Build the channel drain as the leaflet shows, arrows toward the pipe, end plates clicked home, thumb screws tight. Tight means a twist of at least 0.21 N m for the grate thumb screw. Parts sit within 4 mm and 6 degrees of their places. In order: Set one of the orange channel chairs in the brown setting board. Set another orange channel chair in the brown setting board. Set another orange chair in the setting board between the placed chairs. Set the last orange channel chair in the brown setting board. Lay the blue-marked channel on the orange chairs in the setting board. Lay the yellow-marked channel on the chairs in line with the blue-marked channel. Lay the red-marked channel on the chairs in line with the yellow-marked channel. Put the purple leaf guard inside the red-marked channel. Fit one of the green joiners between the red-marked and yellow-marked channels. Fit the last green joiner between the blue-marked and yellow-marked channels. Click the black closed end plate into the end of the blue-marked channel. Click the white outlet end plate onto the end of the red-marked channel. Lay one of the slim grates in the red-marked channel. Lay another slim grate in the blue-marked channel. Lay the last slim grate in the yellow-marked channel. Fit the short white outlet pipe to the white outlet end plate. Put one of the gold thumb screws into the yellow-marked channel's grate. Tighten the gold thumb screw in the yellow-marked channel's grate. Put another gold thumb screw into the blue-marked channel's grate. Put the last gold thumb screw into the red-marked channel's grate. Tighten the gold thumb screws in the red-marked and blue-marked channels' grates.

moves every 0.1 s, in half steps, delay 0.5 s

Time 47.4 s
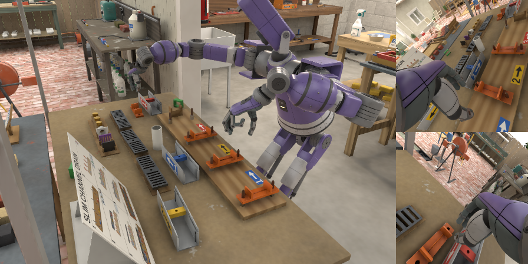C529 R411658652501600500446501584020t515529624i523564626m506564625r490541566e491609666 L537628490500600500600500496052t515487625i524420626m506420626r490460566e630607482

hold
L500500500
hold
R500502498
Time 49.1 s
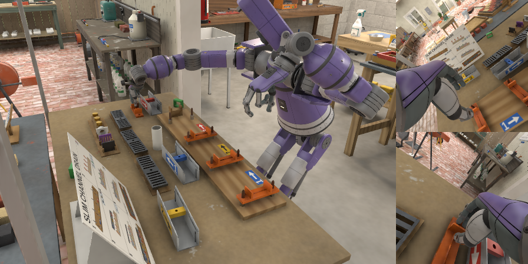C529 R409677653500600500461500592020t515529624i523564626m506564625r490541566e489618658 L546607477500600500593500537052t515487625i524420626m506420626r490460566e630601482

Rt500505500i500494499m500495500
Ri500495500
Rt500504500i500496500m500495500
Rt500504500i500496500m500495500
Rt500504500i500495500m500495500
Rt500504500m500495500
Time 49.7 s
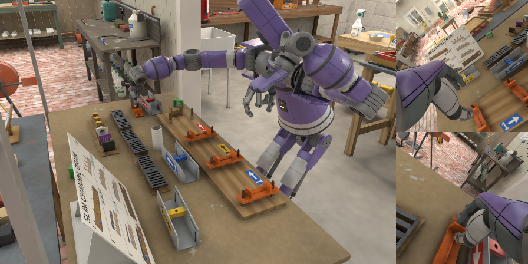C529 R409677653500600500461500592017t515531624i523562625m506563625r490541566e489618658 L546607477500600500593500537052t515487625i524420626m506420626r490460566e630601482

Rt501503499i500499499m500499499
Rt501511496i499496498m499496497r500500498
Rt502518493i498493497m499493496r500500497
R500496500t502519493i498491497m499491496
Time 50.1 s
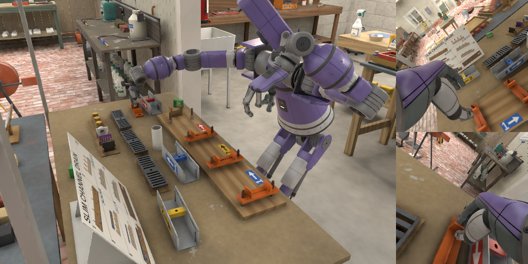C529 R409677653500600500461500592006t515536624i524557625m506557625r490541566e489618658 L546607477500600500593500537052t515487625i524420626m506420626r490460566e630601482

R498478496t502518493r500500497
R495456490498494500500i498491496r500500497e498474502
R498432466498480500500e501462512
R508416443500466500500r500500497e506456524
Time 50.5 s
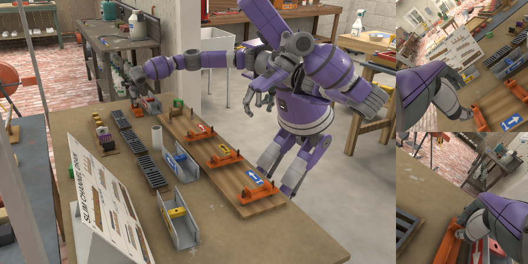C529 R409677653500600500461500592003t515537624i524556625m506556625r490541565e489618658 L546607477500600500593500537052t515487625i524420626m506420626r490460566e630601482

R529420422502452500500
R549434417500444500500
R565450414500438498500i499491497r500501498
R576460411500434498500
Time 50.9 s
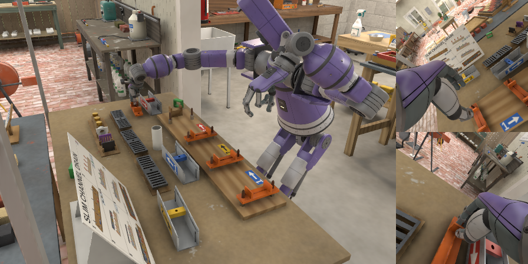C529 R409671651500600499458501591002t515538624i523555625m506555625r490541561e489613659 L546607477500600500593500537052t515487625i524420626m506420626r490460566e630601482

R585472414498432498500e521490547
R589480420498434498500r500501498e519488541
R597486420498432498500
R601494423500430498500
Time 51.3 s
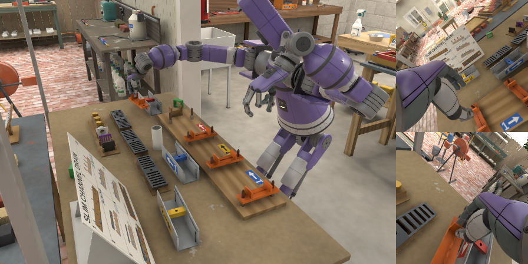C529 R416655635500600500428500569002t515538624i523555625m506555625r490541559e492607669 L546607477500600500593500537052t515487625i524420626m506420626r490460566e630601482

R602502433500430498500
R607512443500430498500
R600520464498438498500
R583524485498450498500
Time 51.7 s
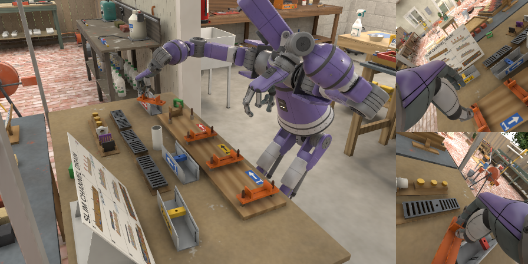C529 R435649617499600500403499526002t515538624i524555625m506555625r490542556e496605677 L546607477500600500593500537052t515487625i524420626m506420626r490460566e630601482

R552524501500468496500
R526520506500484496500
R508512503
hold
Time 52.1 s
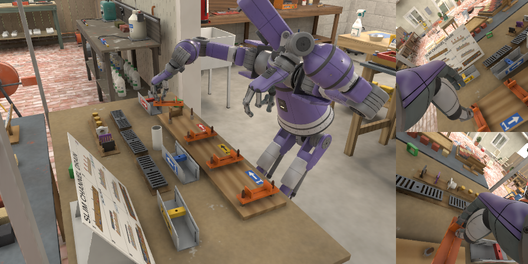C529 R457650603499600501403499475002t515538624i524555625m506555625r490543556e500607684 L546607477500600500593500537052t515487625i524420626m506420626r490460566e630601482

hold
R500500500
hold
R500506500500500496500
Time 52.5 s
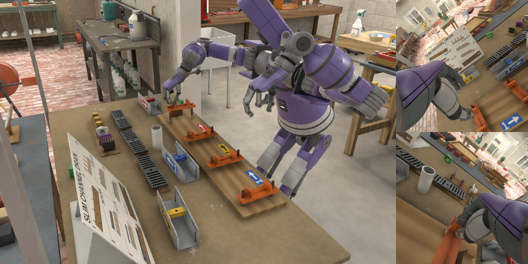C529 R467655604500600500410500456002t515538624i524555625m506555625r490543556e504609689 L546607477500600500593500537052t515487625i524420626m506420626r490460566e630601482

R498512500501500492500
R498518500
R500522500
R500524500
R500526500e500502502
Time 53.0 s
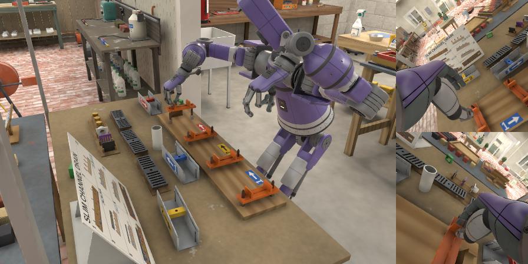C529 R467655604501600500410501456002t515538624i524555625m506555625r490543556e504609689 L546607477500600500593500537052t515487625i523420626m506420626r490460566e630601482

R500528500
R500528500
R500524500
R500516500
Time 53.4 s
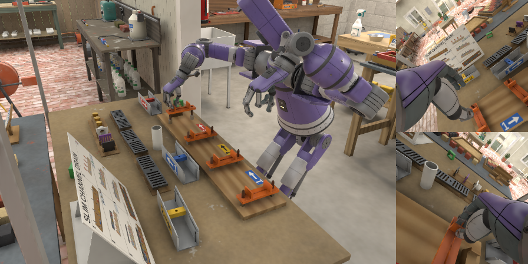C529 R467659604504600501410504456002t515538624i524555625m506555625r490543556e503611688 L546607477500600500593500537052t515487625i524420626m506420626r490460566e630601482

R502510500
hold
Rt501519492
hold
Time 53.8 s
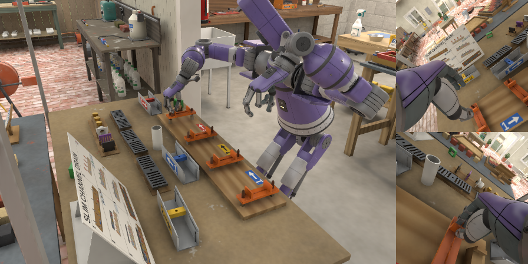C529 R467666604504600501410504456002t515538624i524555625m506555625r490543556e503612688 L546607477500600500593500537052t515487625i523420626m506420626r490460566e630601482

Rt501514495i499494498m500494498 L496502500t500502500i500497500m500498500
Rt500505499i500498499m500498499 L483514509t500508500i500491500m500492500
R504502500t500499500i500501500m500501500 L461530521t500512500i500487500m500487500
R506500500t500499500i500502500 L434550534500498500500e464502494
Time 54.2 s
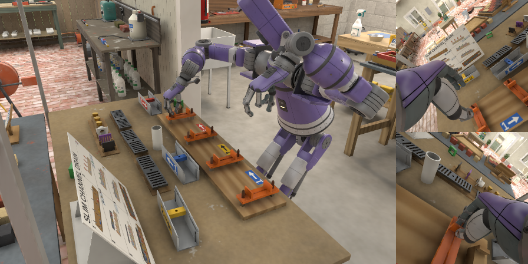C529 R467667604503600500410503457002t515537624i523555625m506555625r490543556e503612689 L546607477500600500593500537052t515487625i524420626m506420626r490460566e630601482

R506496500t500499500i500502500m500502500 L413564546e448498495
R504482500t500498500i500502500m500502500 L403572550500496500500e432506494
R502460500500498500500t500497500i500503500m500504500 L401572552e416510499
R498428502500494500500m500502499 L403568552500496502500e416512503
R497408508500488500500i500502500m500502500r500499503 L403574554e412516508
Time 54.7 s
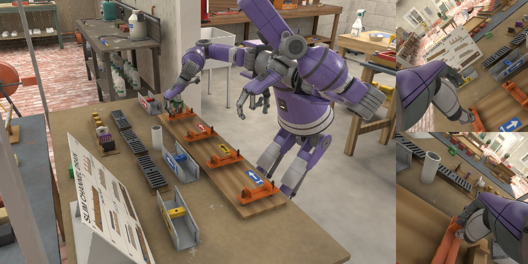C529 R467666604503600501410503457006t515536624i524557625m506556625r490543556e503612689 L538613481500600500593500538074t515497625i524408626m506408626r490460566e625601481

R491392513498484502500i500502500m500501500r500499505 L403568552500496502500
R489390519500480502500t501499500m501501500r500499505 L403572552
R485390521500480502500r500499506e508474505 L403572552500496502500
R485392521500482502500r500499505e502472498 L405576550498494502500
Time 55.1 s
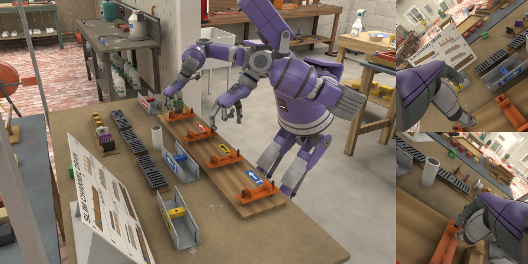C529 R468658604504600501411504455011t514533624i524560625m506560625r490543556e504610689 L517628492501600500592499540078t515499625i524407626m506406626r490460566e608603481

R485388521500482502500r500499504e500472496 L411576546498494502500
R487392521500484502500 L424572541
R489410517500490502500r500500501 L453556523500496500500
R493426512500494500500 L479540509
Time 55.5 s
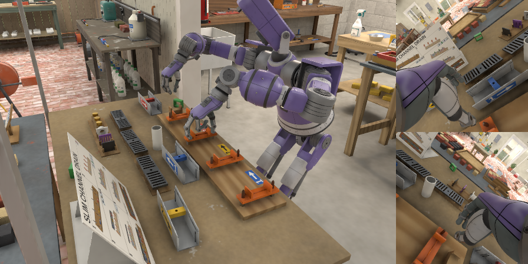C529 R465635608502600501418502443014t515532624i524562625m506561625r490541561e506605691 L496644504501600501591499542078t515499625i524407626m506406626r490460566e587607486

R496458506500496500500 L494520500
hold
hold
R498502500
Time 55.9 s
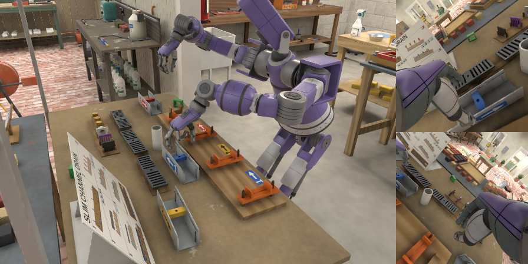C529 R462612612500600500425500434014t515532624i524562625m507561625r490540565e505599689 L480658512501600500589499545078t515499625i524407626m506406626r490460566e572613494

hold
hold
hold
hold
hold
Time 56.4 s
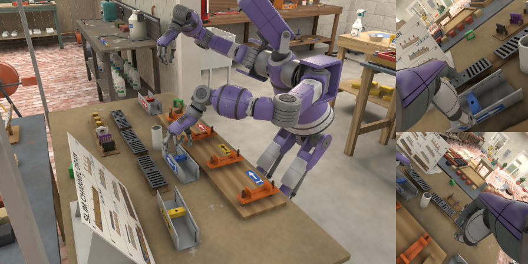C529 R462607613500600500426500433014t515532624i524562625m507561625r490540566e504597688 L479661512501600500589499546078t515499625i524407626m506406626r490460566e571615494

L500518500500500502500
L500536500
L500548500
L500544500e502516500
L500538502
L500526500
L500518500
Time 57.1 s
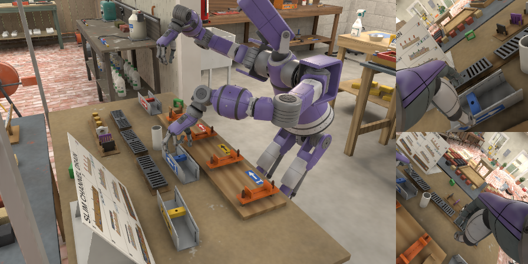C529 R462607613500600500426500433014t515532624i524562625m507561625r490540566e504597688 L479663512500600500589500546078t515499625i524407626m506406626r490460566e572617494

L500512500
L500506500
hold
hold
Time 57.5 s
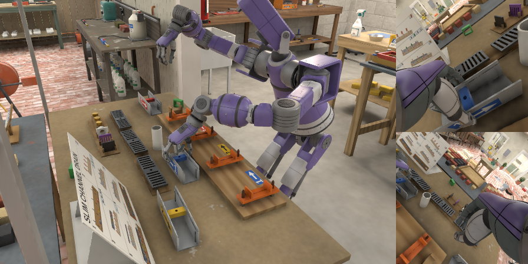C529 R461607613500600500426500433014t515532624i524562625m507561625r490540566e504598688 L479672512500600500589500546078t515499625i524407626m506406626r490460566e572620494

hold
Lt500496500i500504500m500504500
hold
Lt500496500i500504500m500504500
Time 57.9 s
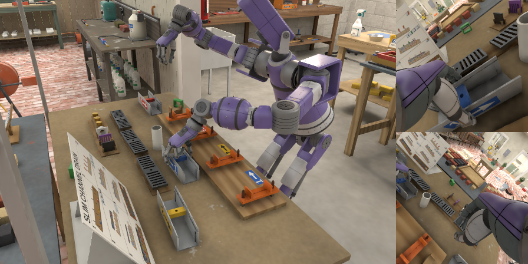C529 R461607613500600500426500433014t515532624i524562625m507561625r490540566e504598688 L479674512500600500589500546078t515499625i524407626m506406626r490460566e572621494

Lt500496500i500504500m500505500
Lt500496500i500504500m500505500
Lt500496500i500504500m500505500
Lt500501500i500504500m500505500
Li500504500m500500499
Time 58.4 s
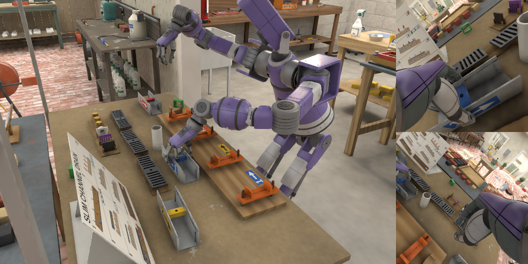C529 R462607613500600500426500433014t515532624i524562625m507561625r490540566e504598688 L479674512500600500589500546070t515496625i524411626m506410626r490460566e572621494

Lt500496500i500501500m500502499
Lt500485500i500503500m500504499r500500498
Lt501478499i500506500m500509499r500500497
Lt501478498i499508499m500510498
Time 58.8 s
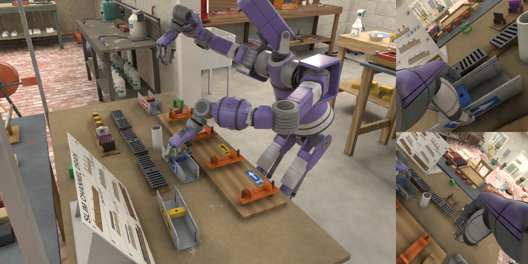C529 R462607613500600500426500433014t515532624i524562625m507561625r490540566e504598688 L479674512500600500589500546064t515494625i524415626m506415626r490460566e572621494

L500488500i499510499m500511498r500500497
L500466500m500512498r500500497
L508434495
L523402488r500499497e521450483
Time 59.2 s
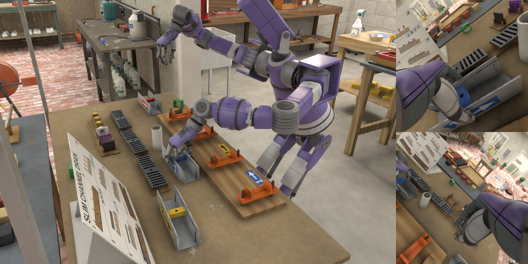C529 R462607613500600500426500433014t515532624i524562625m507561625r490540566e504598688 L479674512500600500589500546061t515492625i524415626m506415625r490460564e572621494

L545390477e538444473
L566400466500502500500e564454464
L585422454m500511498r500499498e580468461
L601438447e600474460
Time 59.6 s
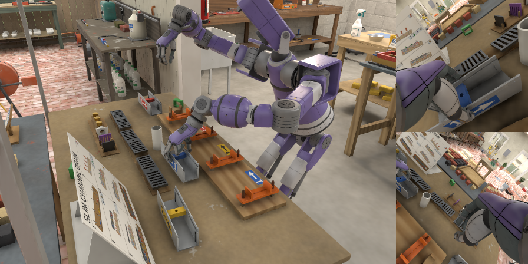C529 R461607613500600500426500433014t515532624i524562625m507561625r490540566e504598688 L480668512500600500589500546061t516491625i523416625m506416625r490460560e572618494

L609458443e608484465
L612474441r500499499e620496470
L614492441e623506480
L614510441500502498500e628512490
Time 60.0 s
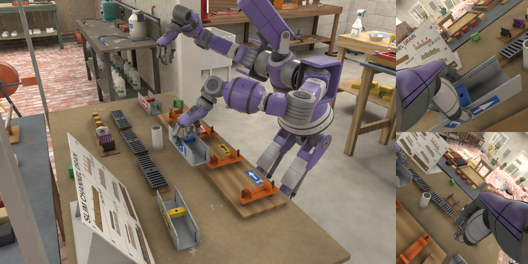C529 R461607613500600500426500433014t515532624i524562625m507561625r490540566e504598688 L493647505499600500589501545061t516492625i523416625m506416625r490458558e585609487

L603528445
L583546457
L554550472
L523542488
